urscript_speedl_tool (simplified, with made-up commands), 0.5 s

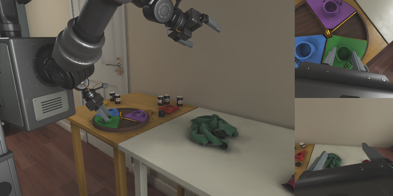R 196 -1 762, 79 38 49, 62 -43 -66, 110. L -206 373 959, 55 83 -2, -4 0 -100, 46. Camera 1237, -1 28 96, 100 2 0

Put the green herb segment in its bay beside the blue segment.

right: speedl(in_tool([0.000, 0.000, 0.000, 0.00, 0.00, 0.00]), a=5)
right: rq_move(0)
left: speedl(in_tool([-0.002, 0.000, 0.002, 0.00, -0.01, 0.00]), a=5)
left: rq_move(107)
